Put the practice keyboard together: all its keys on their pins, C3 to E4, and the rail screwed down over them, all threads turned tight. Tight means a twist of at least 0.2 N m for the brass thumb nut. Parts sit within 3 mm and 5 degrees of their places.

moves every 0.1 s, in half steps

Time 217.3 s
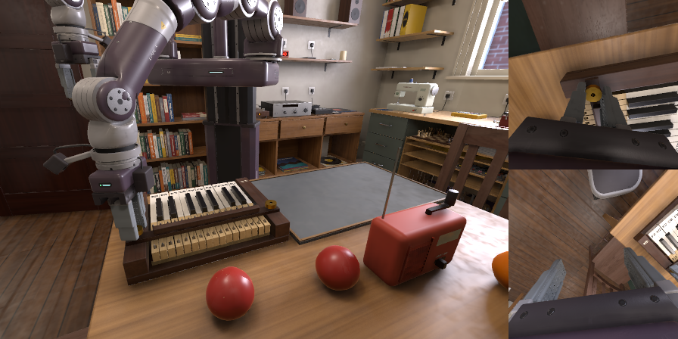C521 R389515415500600500596500473094e401396445 L445568341500600500497500600026e470465387

L502500499502614499500
L502500499502614499500
L502500499502612499500
L502500499502612499500
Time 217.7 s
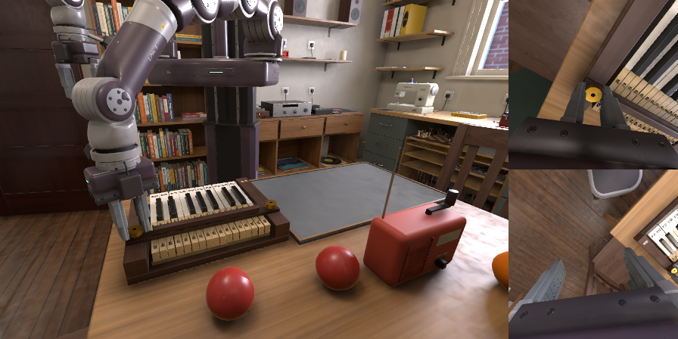C521 R389515415500600500596500473094e401396445 L445568341500600500578500562026e470466387

L502500499502612499500
L501500497501614502500
L501500497500614500500
L501500497500612500500
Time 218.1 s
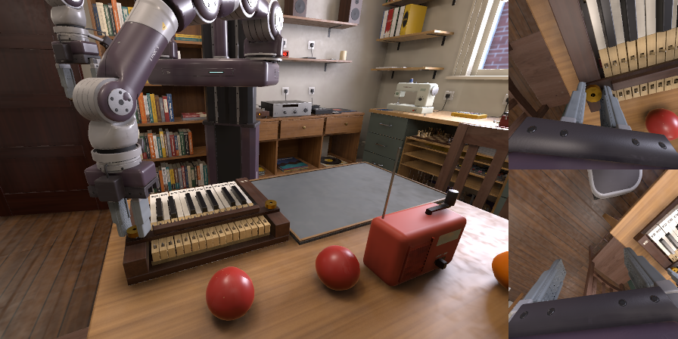C521 R389515415500600500596500473094e401396445 L445568341500600500599500484026e470466387

L499500498500612500500
L499500498500612500500
L499500498500614500500
L499500498500614500500
